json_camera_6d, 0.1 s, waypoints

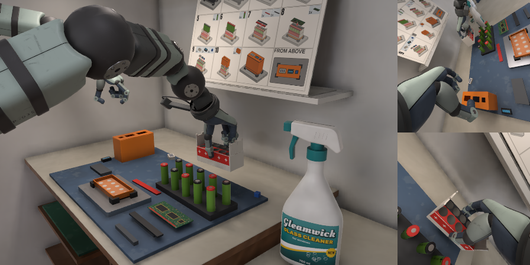R 51 42 808, 5 95 30, 75 -23 62, 42, tips 12 11 104, 20 65 105, 6 65 105, -8 34 51. L -251 -81 982, 3 96 28, -98 -2 17, 31, tips 12 -9 91, 13 -70 92, 5 -37 62, -8 -34 55. Base. Camera 378, -2 -96 -28
{"right": {"position": [0.051, 0.042, 0.808], "rotation": [-0.662, -0.190, 0.725, 0.748, -0.234, 0.622], "gripper": 0.042, "thumb": [0.012, 0.011, 0.104], "index": [0.020, 0.065, 0.105], "middle": [0.006, 0.065, 0.105], "ring": [-0.008, 0.034, 0.051]}, "left": {"position": [-0.251, -0.081, 0.982], "rotation": [-0.173, 0.283, -0.943, -0.985, -0.025, 0.173], "gripper": 0.031, "thumb": [0.012, -0.009, 0.091], "index": [0.013, -0.070, 0.092], "middle": [0.005, -0.037, 0.062], "ring": [-0.008, -0.034, 0.055]}, "base": [0.000, 0.000, 0.000]}

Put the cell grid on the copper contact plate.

{"right": {"position": [-0.026, 0.019, 0.793], "rotation": [-0.649, -0.170, 0.742, 0.754, -0.277, 0.596], "gripper": 0.027, "thumb": [0.014, 0.034, 0.100], "index": [0.019, 0.054, 0.103], "middle": [0.005, 0.054, 0.102], "ring": [-0.008, 0.035, 0.048]}, "left": {"position": [-0.251, -0.081, 0.983], "rotation": [-0.170, 0.286, -0.943, -0.985, -0.024, 0.170], "gripper": 0.031, "thumb": [0.012, -0.009, 0.091], "index": [0.012, -0.070, 0.092], "middle": [0.005, -0.037, 0.062], "ring": [-0.008, -0.034, 0.055]}, "base": [0.000, 0.000, 0.000]}
